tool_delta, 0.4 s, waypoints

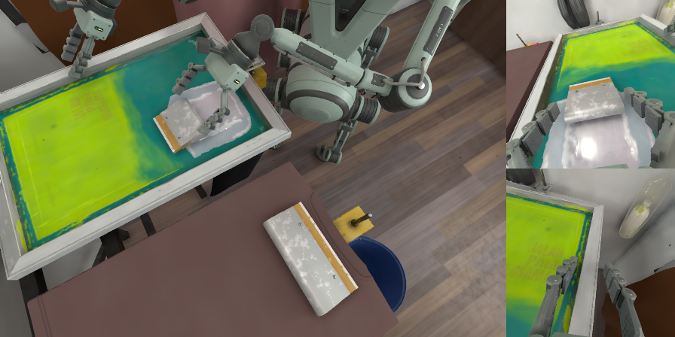R -462 543 509, -66 64 -38, -50 0 87, 53. L -152 540 358, -70 55 -45, -54 0 84, 116. Camera 1332, 0 93 37, 100 0 0

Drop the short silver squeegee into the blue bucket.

R489501509500500500447 L490501524501499499500
